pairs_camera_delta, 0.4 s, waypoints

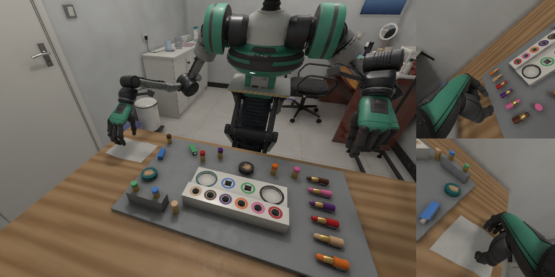R -326 -5 771, 0 82 58, -31 55 -78, 58, tips 15 11 124, 21 83 125, 4 84 125, -12 84 122, -28 86 109. L 379 27 499, 1 81 59, 31 -56 76, 13, tips 15 -27 124, 16 -66 125, 6 -44 74, -10 -40 66, -22 -39 59. Base. Camera 1292, 0 -81 -59

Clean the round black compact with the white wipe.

R: position x=+0 y=+41 z=+31 rotation rx=-0.3 ry=-0.1 rz=+0.2 grip=+1 thumb thumb_x=+0 thumb_y=+0 thumb_z=+0 index index_x=+0 index_y=+1 index_z=+0 middle middle_x=+0 middle_y=+0 middle_z=+0 ring ring_x=+0 ring_y=+0 ring_z=+0 little little_x=+0 little_y=+0 little_z=+0 | L: grip=+2 thumb thumb_x=+0 thumb_y=+1 thumb_z=+0 index index_x=+0 index_y=-1 index_z=+0 middle middle_x=+0 middle_y=+0 middle_z=+0 ring ring_x=+0 ring_y=+0 ring_z=+0 little little_x=+0 little_y=-1 little_z=+0 | base forward=+0 left=+0 turn_left=+0.0
